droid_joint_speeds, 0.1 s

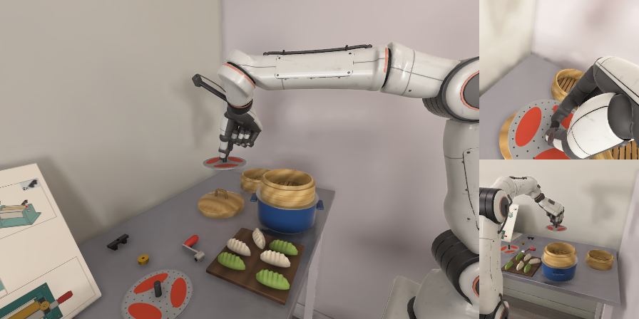R joints -25 9 81 -68 90 80, 676 121 240, 35 10 -93, 35 -94 3, 0, tips 21 52 177, 22 82 178, 9 64 89, -14 61 79, -31 59 72. Torso joints 363. Base. Camera 165 603 428, 65 -70 -29, -73 -68 0

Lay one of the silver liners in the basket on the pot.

[-0.02, -0.02, 0.02, -0.01, 0.01, 0.01, 1.00, 0.000, 0.000, 0.000, 0.000, 0.000, 0.000, 0.000, 0.000, 0.000, 0.000, 0.000, 0.000, 0.000, 0.000, 0.000, 0.000, -0.039, 0.030, 0.00]
